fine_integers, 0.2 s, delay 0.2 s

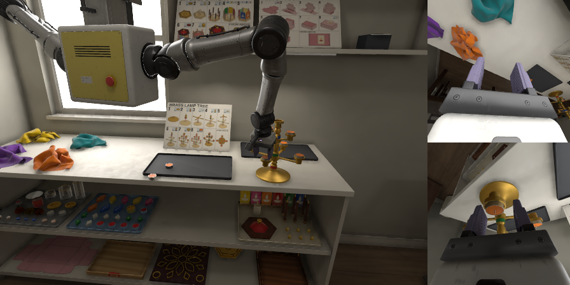R 193 -588 161, 25 -6 -97, 23 97 0, 52. L 290 460 382, 0 0 -100, 60 -80 0, 52. Base. Camera -802 -692 570, 89 30 -35, 32 -95 1
19251,-58759,16092,3314,28597,-488,5196,28963,45980,38164,-29772,-10009,-59,5236,0,0,0

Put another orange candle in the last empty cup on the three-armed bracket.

20690,-49523,17621,-1570,28778,219,5196,28955,45983,38162,-29772,-10009,-58,5236,-1,2,1
